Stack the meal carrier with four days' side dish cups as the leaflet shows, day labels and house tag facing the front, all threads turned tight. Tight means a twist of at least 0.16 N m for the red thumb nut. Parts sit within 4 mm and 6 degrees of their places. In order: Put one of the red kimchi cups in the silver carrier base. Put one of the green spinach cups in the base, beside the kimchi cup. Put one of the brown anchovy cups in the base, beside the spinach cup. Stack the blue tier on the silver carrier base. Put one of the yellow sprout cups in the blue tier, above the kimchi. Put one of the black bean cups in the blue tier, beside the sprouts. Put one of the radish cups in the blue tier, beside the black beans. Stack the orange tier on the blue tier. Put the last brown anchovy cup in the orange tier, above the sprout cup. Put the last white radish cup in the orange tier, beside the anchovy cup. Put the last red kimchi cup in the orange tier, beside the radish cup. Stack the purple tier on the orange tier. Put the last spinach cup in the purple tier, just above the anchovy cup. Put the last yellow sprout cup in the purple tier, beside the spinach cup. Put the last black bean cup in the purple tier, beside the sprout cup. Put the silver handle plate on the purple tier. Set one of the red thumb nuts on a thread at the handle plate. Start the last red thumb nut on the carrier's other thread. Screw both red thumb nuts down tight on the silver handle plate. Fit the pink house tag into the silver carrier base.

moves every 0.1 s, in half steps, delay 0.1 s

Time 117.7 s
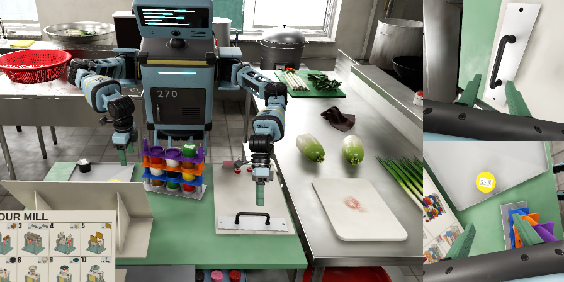C528 R425679542501599511522489597069e377614594 L546700504499585447501553585044e571637605

R472544508508562514500
R470542510508562516500
R470544512508562516500
R468540510506562516500
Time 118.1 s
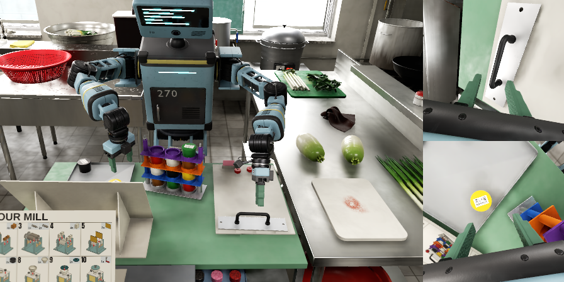C528 R419689544497598519565488575069e376617594 L546700505499585447501553585044e571637605

R468540510506560518500
R468540508506558518500
R474538506504548516500
R478536504502536514500
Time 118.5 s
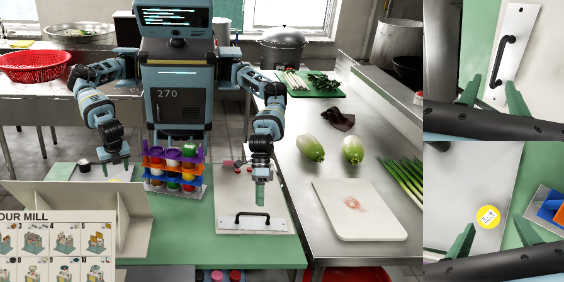C528 R412698546494596526592495539069e376621594 L546700504499585447501553585044e571637605

R486532504502524508500
R492526504502514504500
R496514500
hold
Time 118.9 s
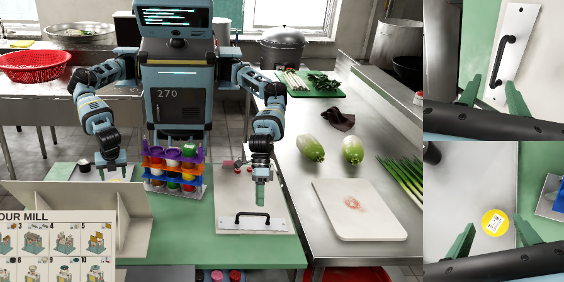C528 R409704547493596529597500524069e376625593 L546700504499585447501553585044e571637605

hold
hold
R502510500
R502522500
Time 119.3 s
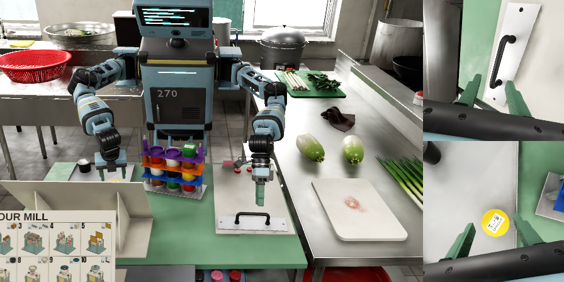C528 R409704547493596529597500524069e376625593 L546700504499585447501553585044e571637605

R502534502
R500536500
R500534500e510512496
R500526500498500500479e508508496
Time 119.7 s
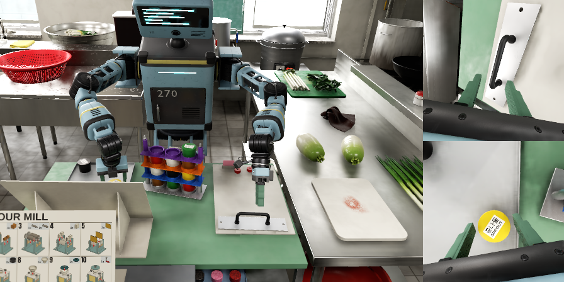C528 R409712547493596529597500524069e377629592 L546700504499585447501553585044e571637605

R500512500
R500502500500500500500
hold
hold
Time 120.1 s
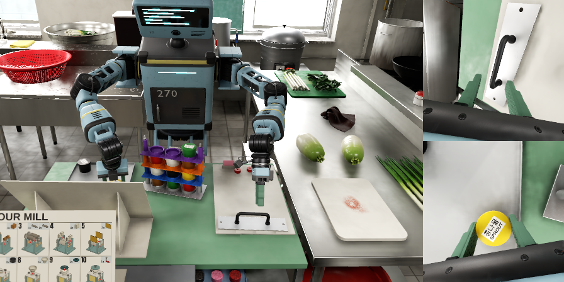C528 R410714547493596528597500524055e378630592 L546700504499585447501553585044e571637605

R500488500
R502474498500498500504
R508456496498490498500
R516444494496480496500
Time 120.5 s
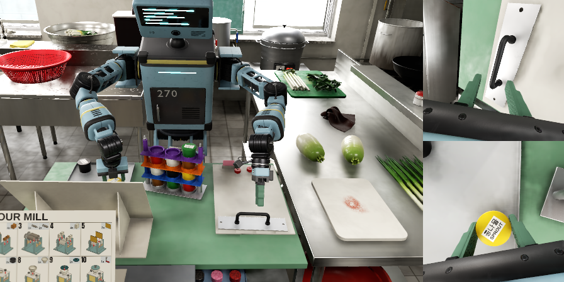C528 R410710547493596528597500526055e378628592 L546700504499585447501553585044e571637605

R524434490496466494500
R534428486494452494500
R540426484494444494500
R544424482494440494500
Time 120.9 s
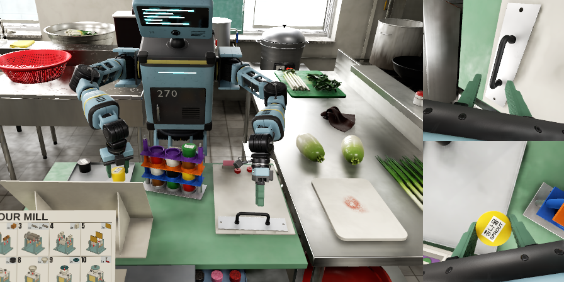C528 R416696544490597521585498552055e379621593 L546700504499585447501553585044e571637605

R546422484494440494500
R550422488494440496500
R556424494496440500500
R562428500496438500500e540458504
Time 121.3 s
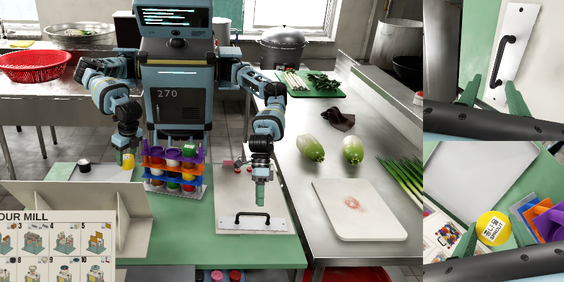C528 R426679541486598511553498585055e384613593 L546700504499585447501553585044e571637605

R568436508496438502500
R572448515496438504500
R578462525498440504500
R580474533500440506500
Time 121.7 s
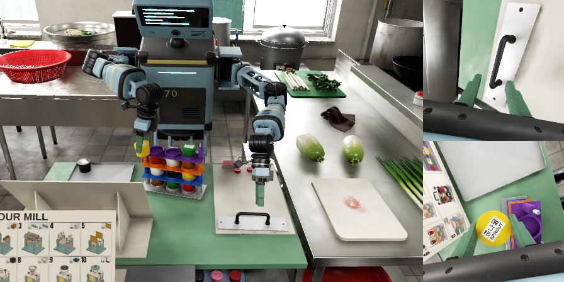C528 R441666544481598500509502600055e393605594 L546700504499585447501553585044e571637605

R584484537500440508500
R582494539500442510500
R572500535500450508500
R556506528500460506500
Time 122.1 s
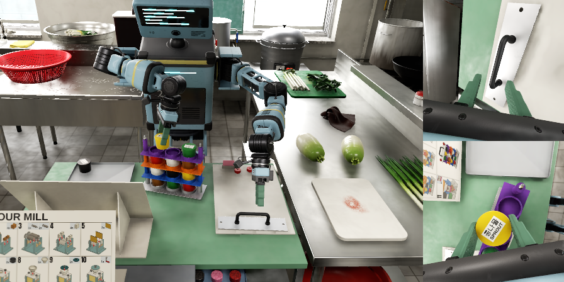C528 R459663552477597490465501594055e404602594 L546700504499585447501553585044e571637605

R538512518500472504500
R522516510500486504500
R510512506500494502500
R502504502
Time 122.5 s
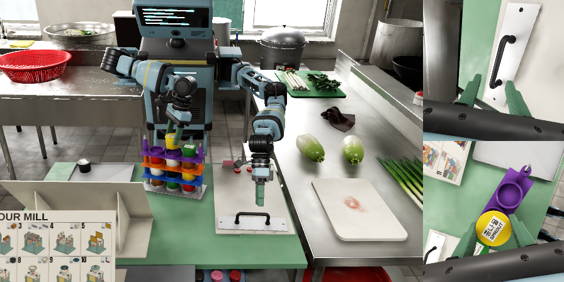C528 R466666555476596486449500586055e411603595 L546700504499585447501553585044e571637605

hold
hold
R498504498
R498510494
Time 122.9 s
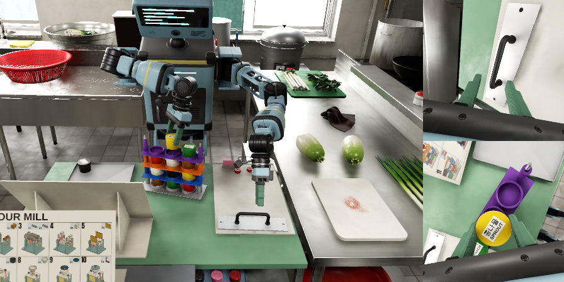C528 R466666555476596486448500586055e411603595 L546700504499585447501553585044e571637605

R496518492
R498522494e502506498
R498522496e502506498
R500520498e502506498
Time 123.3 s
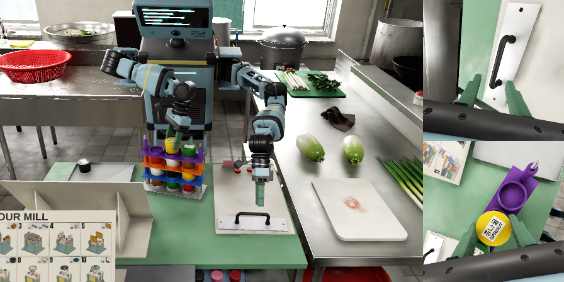C528 R466670554476596486448500586055e411604594 L546700504499585447501553585044e571637605

R500516500
R500514500500500500511
R500506500
hold
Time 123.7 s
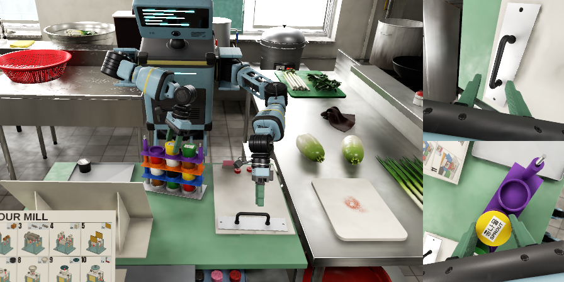C528 R466674554476596486448500586055e411606593 L546700504499585447501553585044e571637605

hold
hold
hold
R500498500
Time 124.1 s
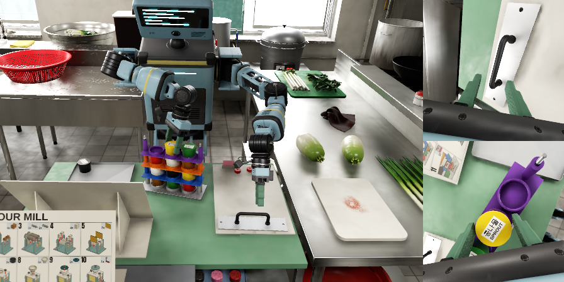C528 R466674554476596486448500586066e411606593 L546700504499585447501553585044e571637605

R500486500
R500474500
R496458500
R488450504500502500500
